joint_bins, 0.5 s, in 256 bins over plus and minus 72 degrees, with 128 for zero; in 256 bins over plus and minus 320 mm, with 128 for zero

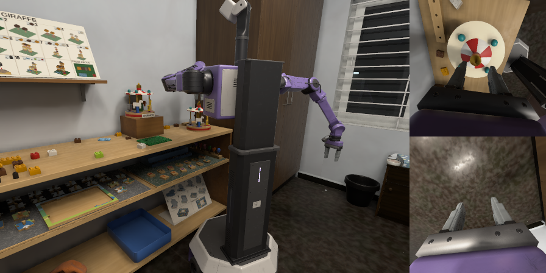R joints 142 84 -74 66 50 -41 -25, -15 -729 651, 0 0 -100, 100 7 0, 60. L joints 87 11 112 73 -46 -140 -135, 546 12 1012, 1 0 -100, -93 -37 0, 50. Torso joints 706. Base. Camera -897 618 1120, 88 -40 -24, -41 -91 3

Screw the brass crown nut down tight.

128 128 128 128 127 128 129 163 138 147 121 158 147 131 142 189 128 128 128 128
